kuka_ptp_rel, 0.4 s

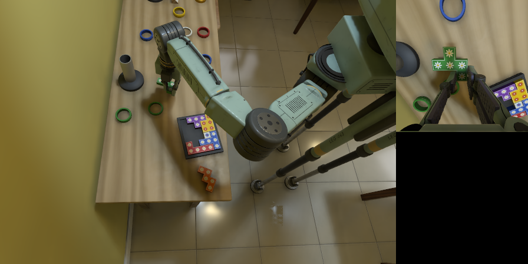R joints -43 108 89 108 -107 -85 -133, 689 -100 72, 1 0 -100, -93 36 -1, 22. Torso joints 605. Base. Camera 699 395 809, -12 -39 -91, -99 9 9

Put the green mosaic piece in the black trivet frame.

PTP_REL {A1 -5.83, A2 -2.72, A3 -3.26, A4 3.24, A5 1.51, A6 -2.96, A7 32.99}
GRIP(12.6)
